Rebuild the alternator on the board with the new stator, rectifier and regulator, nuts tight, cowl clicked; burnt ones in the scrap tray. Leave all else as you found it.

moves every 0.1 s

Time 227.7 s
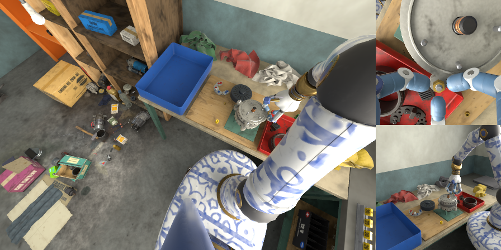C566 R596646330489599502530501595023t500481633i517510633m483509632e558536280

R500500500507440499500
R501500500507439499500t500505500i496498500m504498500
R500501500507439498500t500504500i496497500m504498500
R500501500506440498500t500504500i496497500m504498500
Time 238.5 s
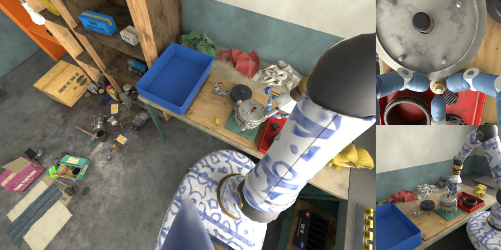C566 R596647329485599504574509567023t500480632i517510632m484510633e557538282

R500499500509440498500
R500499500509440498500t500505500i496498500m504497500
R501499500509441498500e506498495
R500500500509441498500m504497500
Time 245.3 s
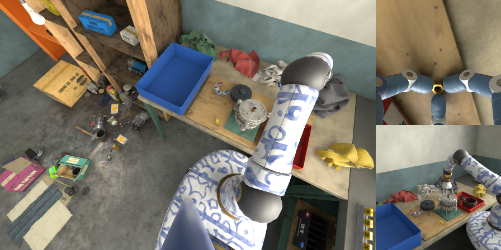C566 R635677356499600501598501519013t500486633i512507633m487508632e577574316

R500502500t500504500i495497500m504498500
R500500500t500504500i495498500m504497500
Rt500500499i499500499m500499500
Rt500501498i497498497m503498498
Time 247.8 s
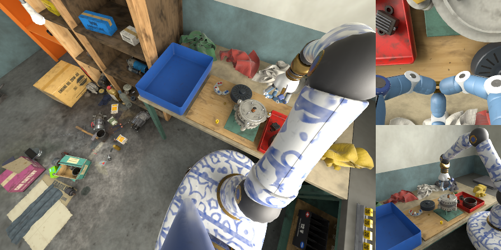C566 R603646352500600501444499583007t500488632i509505632m489506632e565544291

R466490496499447500500
R465490495500447500500
R465490495500447500500
R465490495500448501500
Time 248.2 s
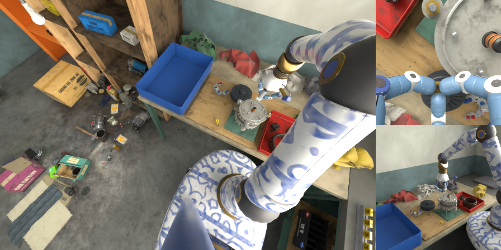C566 R588642349500600501402500519007t500488632i509505632m489506632e562539284

R463490495499449501500
R462491495499452500500
R464492496500457500500
R469497496500470501500
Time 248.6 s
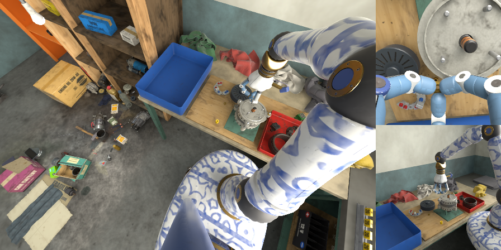C566 R572638347501600500413501451007t500488632i509505632m489506632e560536278

R475501496500484501500
R485502498
hold
R500500500
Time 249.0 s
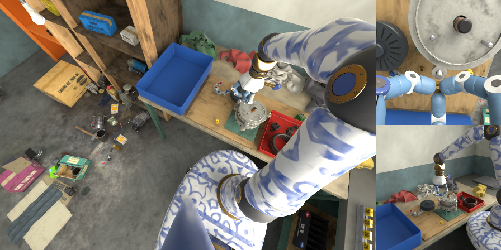C566 R565639346500600500421500439007t500488632i509505632m489506632e558535276

hold
R500500500
R500505499
R499509498
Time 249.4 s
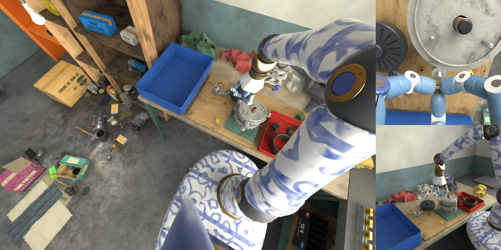C566 R565640346500600500420500439007t500488632i509505632m489506632e558535277

R499511499
R500510500
R501508500
R500506499
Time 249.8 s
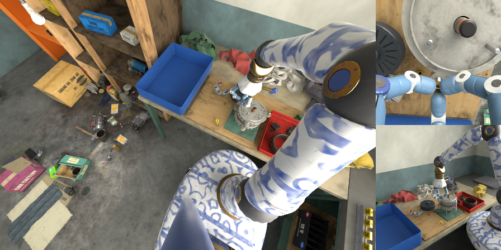C566 R565644346500600500420500439007t500488632i509505632m489506632e558536279

R500505500
R500505500500503500500
R500502500500524500500e493501503
R500501500500547500500
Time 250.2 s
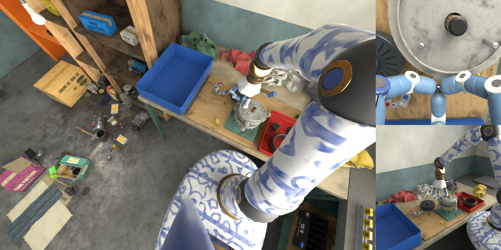C566 R565645346500600500409500459007t500488632i510505632m489506632e558536280

R500501500499559500500i494495496
R500501500499562500500
R500501500499563500500
R501501500500563500500
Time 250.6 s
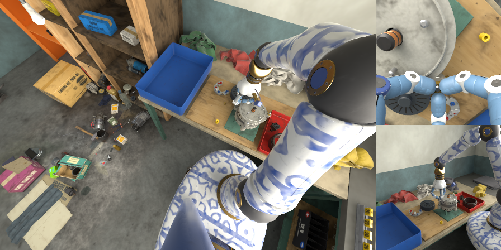C566 R565645346499600500411499546007t500488632i510505632m489506632e554536280

R501501500500562499500
R501501500500562499500
R501501500500562500500
R501501500500562500500
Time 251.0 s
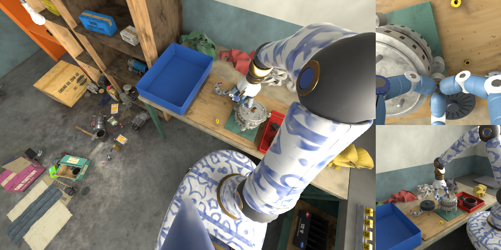C566 R565645346500600500480499598007t500488632i510505632m489506632e551536280

R501501499500562500500e488502503
R501501499500562500500
R501501499500562500500
R501501499499563500500
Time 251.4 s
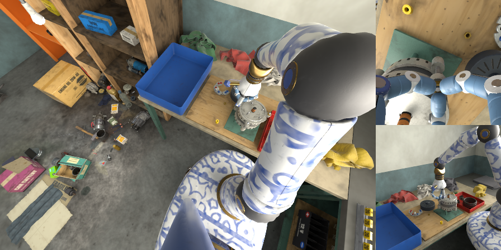C566 R565645346500600500564500577007t500488632i510505632m489506632e547537281

R501501499499563500500
R501501499500562500500
R501501498500562499500
R501501498500562499500
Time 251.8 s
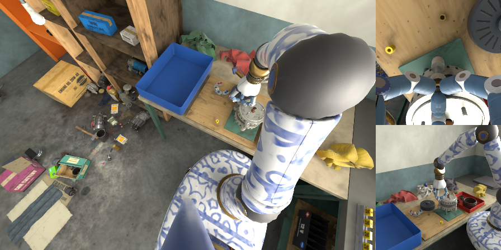C566 R565646346500600500600500498007t500488632i510505633m489506632e543538282

R500501499500562500500e484504504
R500501499500562500500
R500501499500562500500
R500501499500562500500t500504497i496496497m504497497
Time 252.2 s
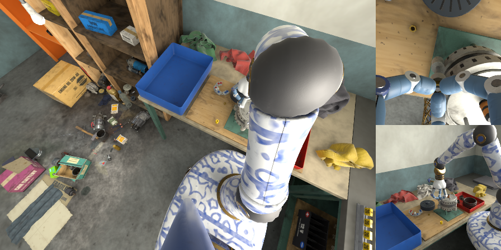C566 R565646346499600501561501421007t500488632i510505632m489506632e536540284

R500501499499562500500t500501499i498499499m502499499
R500501499499558500500t500499500i501500500m500501500
R500501500500537499500t500499500i501501500m499501500
R500501500500515499500t500498500i502502500m498501500
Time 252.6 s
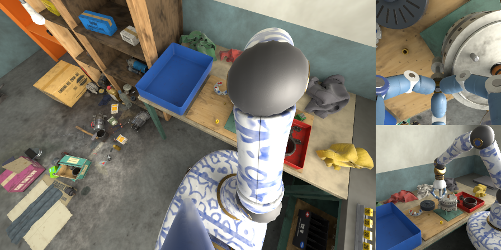C566 R565646346500600500499500400009t500487632i511505632m489507632e530542285

Rt500497500i503502500m497501500
Rt500494500i507504500m495503500
Ri505503500
hold
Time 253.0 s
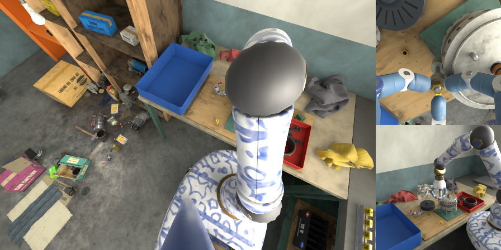C566 R565646346500600500498500400021t500481632i516509632m484509632e530542285

R500500500500491500500m499501501
R500500500500468501500i501501500
R500500500500448501500
R500499500500440500500e515494496
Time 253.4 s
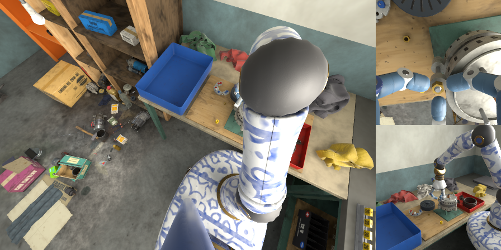C566 R565646346500600500549500413023t500480632i517509632m484510633e534541285

R500499500500439500500
R500500500500439500500
R501500500500439501500
R500500500500439501500
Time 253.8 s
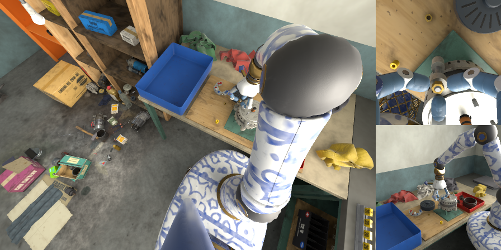C566 R565646346500600500599500483023t500480632i517510632m484510633e540539283

R500499500500439501500
R500500500500439500500m499500500
R500500500500438500500
R500500500500439501500
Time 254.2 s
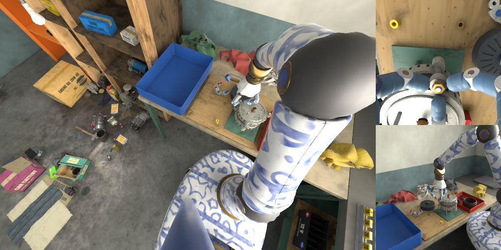C566 R565646346500600500574500567023t500480632i517510632m483510633e546537282

R500500500500439501500e508499498
R500500500500439501500
R499500500500439500500
R500499500500439500500
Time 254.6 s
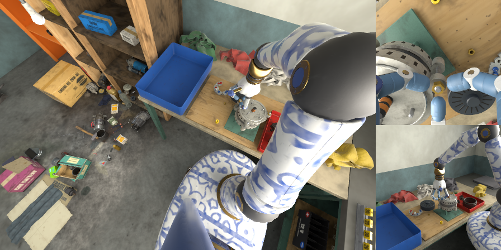C566 R565646346500600500495500600023t500480632i517510632m483510633e549537281

R500500500500439501500
R500500500500439501500
R501500500500439500500t500504500i496498500m504498500
R500500499500439500500t500505500
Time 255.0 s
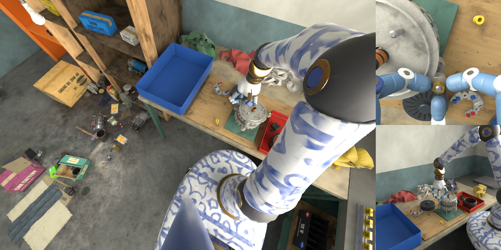C566 R565646346500600500419500558019t500483632i516509632m485509633e554537281

R500500500500439501500i496498500m504497500e505500499
R500500500500438501500t500504500i496498500m504497500
R499500500501438500500t500503500i496498500m504497500
R500499500501439500500t500504500i496498500m505498500
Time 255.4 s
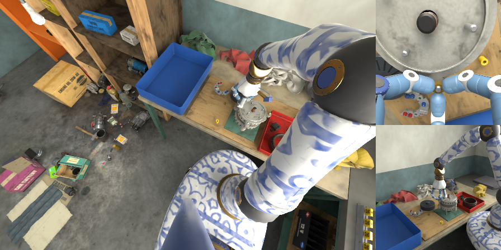C566 R565646346500600500404500472010t500487632i511507633m488506633e556537280

R500499500500458500500t500500499i499499499m502499499
R500500500500503500500t500502498i496497496m505498496
R500501500500543500500
R500501499500559500500t500503499i495497497m505497497
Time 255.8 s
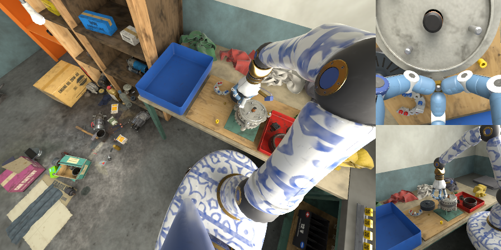C566 R565646346500600500401500488009t500487632i511506632m490506632e557536280

R500501500500562500500t500504499
R500501500499562500500t500504498i494496497m506497496
R500501500499561500500t500505498i494496496m507496496
R500501500500561500500t500505497i493495495m508496495e489500502
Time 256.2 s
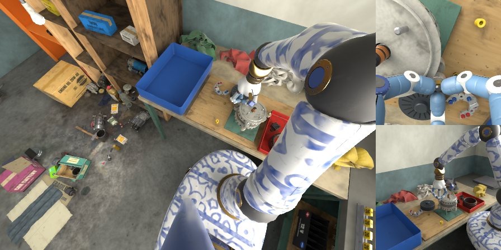C566 R565646346500600500428500570008t500488632i510506632m489505633e554537281

R500501499500562500500
R500501499500562500500t500506496i492494494m509495493
R500501500499561500500
R500501500499561500500t500507496i491493493m511495492
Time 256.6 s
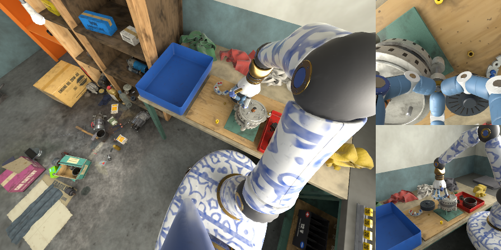C566 R565646346499600500510500599008t500488632i510507632m489505632e550537281

R500501500500561500500
R500501499500561499500t500508495i490492492m513494491
R500501499500562499500
R500501500500562500500t500509495i489491491m514493490e486503503
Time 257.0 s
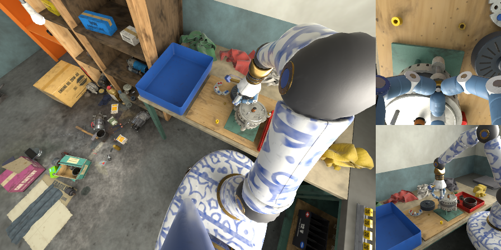C566 R565646346500600500584500554007t500488632i510507632m490505633e546537282

R500501500500561500500t500509494i488490490m514493489
R500501500500561500500
R500501500500562500500
R500501500500561500500
